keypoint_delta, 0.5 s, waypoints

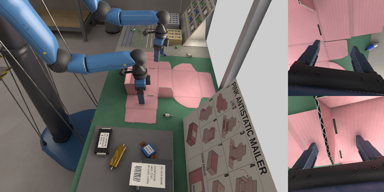R 3 715 697, 10 100 -1, 6 0 100, 94. L 97 667 966, -1 100 -4, 39 4 92, 76. Base. Camera 731, 1 72 69, 100 -1 0

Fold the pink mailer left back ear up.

R500513499499500499499500499 L530521497471501503536498488 B500500500
